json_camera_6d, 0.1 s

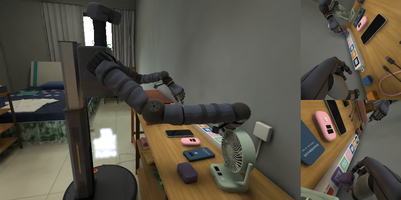R 384 180 712, 49 80 35, -22 -27 94, 12, tips 15 32 123, 15 74 124, 7 45 62, -10 43 56, -22 42 51. L 214 12 1082, 43 79 44, -41 -26 87, 27, tips 15 -17 125, 15 -76 125, 7 -43 74, -10 -40 66, -22 -39 59. Base. Camera 442, 3 -96 -28
{"right": {"position": [0.384, 0.180, 0.712], "rotation": [-0.841, 0.539, -0.044, -0.224, -0.274, 0.935], "gripper": 0.012, "thumb": [0.015, 0.032, 0.123], "index": [0.015, 0.074, 0.124], "middle": [0.007, 0.045, 0.062], "ring": [-0.010, 0.043, 0.056], "little": [-0.022, 0.042, 0.051]}, "left": {"position": [0.214, 0.012, 1.082], "rotation": [-0.803, 0.558, -0.208, -0.409, -0.262, 0.874], "gripper": 0.027, "thumb": [0.015, -0.017, 0.125], "index": [0.015, -0.076, 0.125], "middle": [0.007, -0.043, 0.074], "ring": [-0.010, -0.040, 0.066], "little": [-0.022, -0.039, 0.059]}, "base": [0.000, 0.000, 0.000]}

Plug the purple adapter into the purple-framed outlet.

{"right": {"position": [0.384, 0.181, 0.714], "rotation": [-0.842, 0.539, -0.039, -0.224, -0.282, 0.933], "gripper": 0.000, "thumb": [0.021, 0.071, 0.102], "index": [0.026, 0.018, 0.093], "middle": [0.007, 0.045, 0.062], "ring": [-0.011, 0.043, 0.056], "little": [-0.021, 0.041, 0.051]}, "left": {"position": [0.214, 0.012, 1.082], "rotation": [-0.803, 0.558, -0.208, -0.409, -0.262, 0.874], "gripper": 0.027, "thumb": [0.015, -0.018, 0.125], "index": [0.015, -0.076, 0.125], "middle": [0.007, -0.043, 0.074], "ring": [-0.010, -0.040, 0.066], "little": [-0.022, -0.039, 0.059]}, "base": [0.000, 0.000, 0.000]}
